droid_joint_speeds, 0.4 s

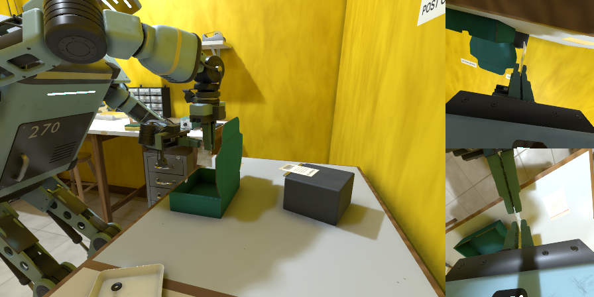R joints 146 -5 -117 65 122 -74 80, 570 53 850, 1 1 -100, 33 94 1, 7. L joints 71 38 -69 132 -33 -61 74, 527 68 850, 94 -34 -1, 34 94 0, 2. Torso joints 282. Base. Camera 763 -614 1028, -22 94 -26, 97 22 0

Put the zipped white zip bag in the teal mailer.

[0.03, 0.01, 0.02, 0.13, -0.01, 0.04, 0.10, 0.92, 0.00, 0.00, 0.00, 0.00, 0.00, 0.00, 0.00, 1.00, 0.000, 0.000, 0.000, 0.000]
